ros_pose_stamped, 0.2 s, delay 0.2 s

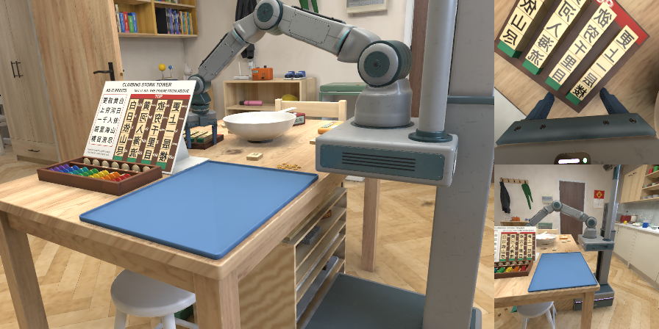R 719 -31 21, 10 -7 -99, -58 -82 0, 89. Base. Camera -158 1058 334, 51 -81 -28, -85 -52 -5
pose: {position: {x: 0.7190, y: -0.0307, z: 0.0209}, orientation: {x: 0.951, y: -0.303, z: 0.059, w: 0.019}}
gripper: {position: 0.0887}
base: {forward: 0.0000, left: 0.0000, turn_left: 0.000}

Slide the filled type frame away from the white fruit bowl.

pose: {position: {x: 0.7523, y: -0.0576, z: 0.0213}, orientation: {x: 0.947, y: -0.314, z: 0.070, w: 0.022}}
gripper: {position: 0.0880}
base: {forward: 0.0000, left: 0.0002, turn_left: 0.000}
